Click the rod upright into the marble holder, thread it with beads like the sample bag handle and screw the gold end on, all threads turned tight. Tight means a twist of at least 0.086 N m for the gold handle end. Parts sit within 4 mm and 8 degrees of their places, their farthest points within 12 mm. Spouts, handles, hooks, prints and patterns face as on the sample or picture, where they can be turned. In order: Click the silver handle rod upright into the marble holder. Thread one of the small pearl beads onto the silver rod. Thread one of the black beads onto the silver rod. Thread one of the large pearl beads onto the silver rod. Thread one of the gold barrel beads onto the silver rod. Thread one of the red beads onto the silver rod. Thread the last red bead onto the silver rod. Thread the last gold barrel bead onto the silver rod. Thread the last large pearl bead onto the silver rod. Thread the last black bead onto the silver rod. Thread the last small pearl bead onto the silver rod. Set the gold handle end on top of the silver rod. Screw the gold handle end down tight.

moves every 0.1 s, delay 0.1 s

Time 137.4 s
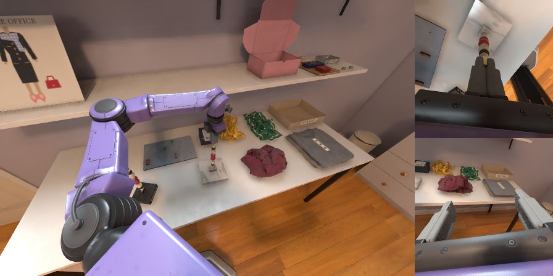C545 R629598220503512599592462501094e569648189 L505621360500600500547500412005e426565333 E534545

L499499499500563500500
L499499499500563500500
L499499500500563500500
L500499500500563500500
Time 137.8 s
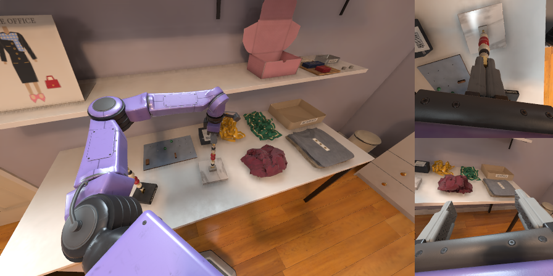C545 R629598220503512599592462502094e569647189 L505621360500600500462500407005e425563333 E534545

L500499500500563500500
L500499500500564500500e501498500
L499499500500564500500
L500499500500563500500
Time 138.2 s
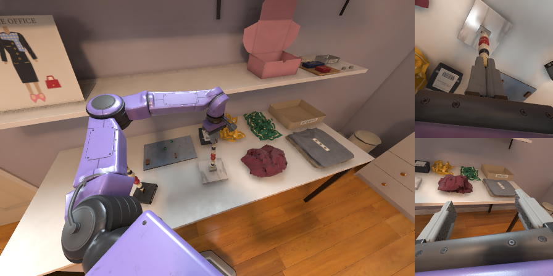C545 R629598220503512599592462501094e569647189 L505621360500600500408500460005e426561333 E534545

L500499500500563500500
L500499500500559500500
L500499500500542500500
L500499500500521500528
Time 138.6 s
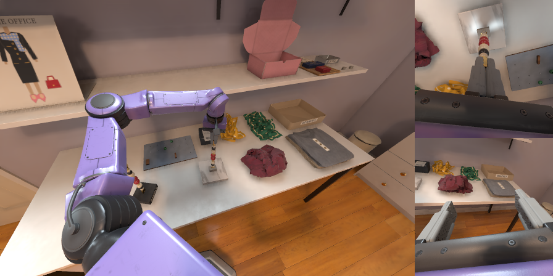C545 R629598220503512599592462501094e569648189 L505621360500600500403500525005e426560332 E534545

L500499500500507500500
hold
hold
L500500500500496500500
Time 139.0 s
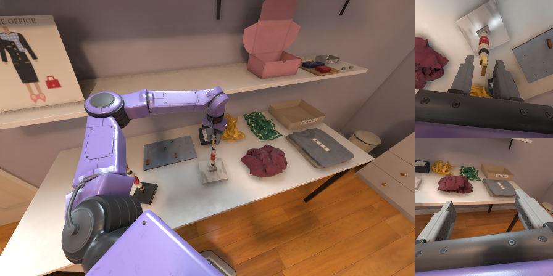C545 R629598220503512599592462501094e569648189 L505621360500600500410500543033e426559332 E534545

L500500500500478500500
L500500500500458500500
L500500499500443500500
L500500499500438500500e498507501
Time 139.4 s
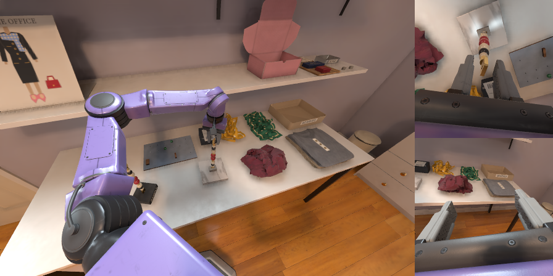C545 R629598220503512599592462501094e569648189 L505621360500600500402500522033e426560332 E534545

L499500500500437500500
L499500500500436500500
L500500500500436500500
L500500500500436500500
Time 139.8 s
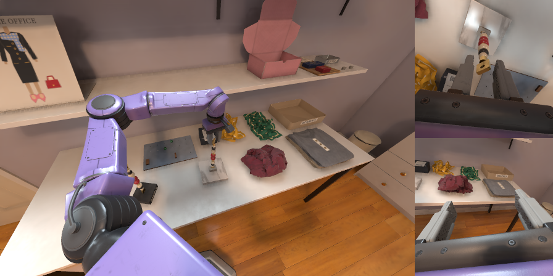C545 R629598220503512599592462501094e569648189 L505621360500600500414500448033e426562333 E534545

L500500500500437500500
L500500500500437500500
L500500500500437500500e498508501
L500500500500437500500
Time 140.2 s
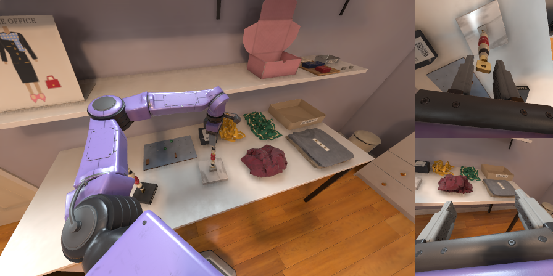C545 R629598220503512599592462501094e569648189 L505621360500600500475500403033e426563333 E534545

L500500500500436500500
L500500500500436500500
L500500500500437500500
L500500500500437500500
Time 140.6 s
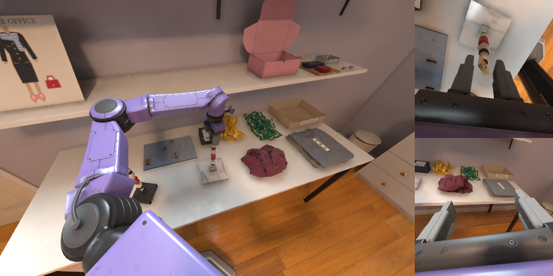C545 R629598220503512599592462501094e569648189 L505621360500600500551500414033e426565333 E534545

L500500500500437500500
L500500500500436500500
L500500500500437500500e499509501
L500500500500437501500
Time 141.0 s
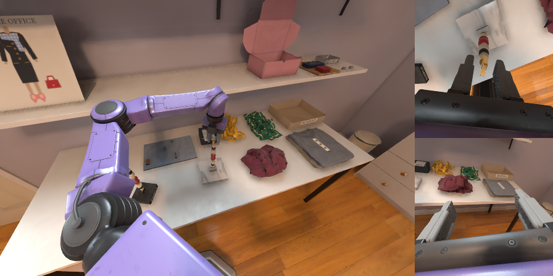C545 R629598220503512599592462501094e569648189 L505621360500600500597500474033e425567333 E534545

L500500500500437501500
L500500500500436500500
L500500500500436500500
L500500500500437500500
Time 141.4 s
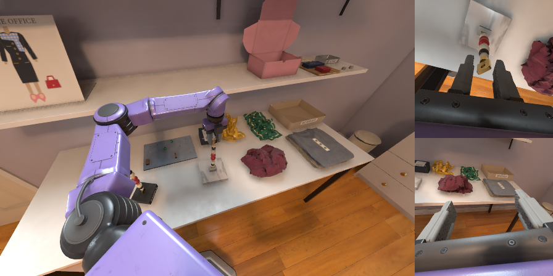C545 R629598220503512599592462501094e569648189 L505621360500600500587500549033e426569334 E534545

L500500500500437500500
L500500500500437500500
L500500500500436500500
L499500499500436500500
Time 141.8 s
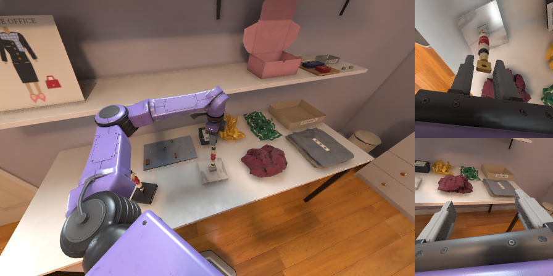C545 R629598220503512599592462501094e569648189 L505621360500600500528500596033e425571334 E534545

L500500500500437500500e501509501
L499500500500440500500
L500500500500458500500
hold
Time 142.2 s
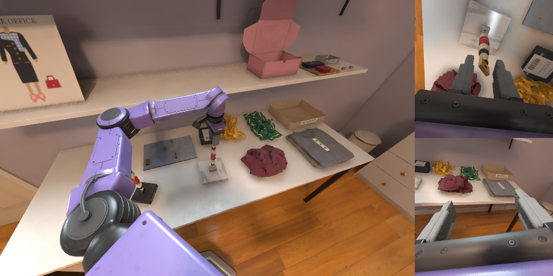C545 R629598220503512599592462501094e570648189 L505621360500600500453500588033e426574334 E534545

hold
hold
L500500500500500500500
L500500500500500500467
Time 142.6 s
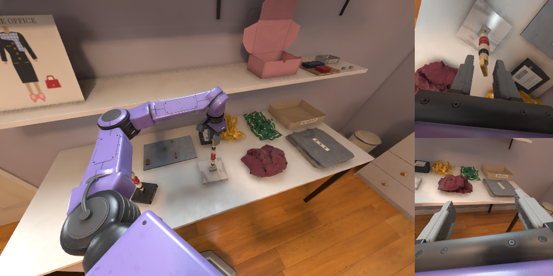C545 R629598220503512599592462501094e570648189 L505621360500600500438500578033e426574334 E534545

hold
hold
hold
hold
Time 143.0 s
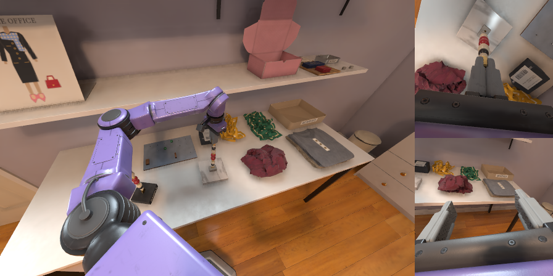C545 R629598220503512599592462501094e570648189 L505621360500600500438500578005e426574334 E534545

hold
L500500500500521500500
L500500500500543500500
L500500500500559500500
L500500500500563500500
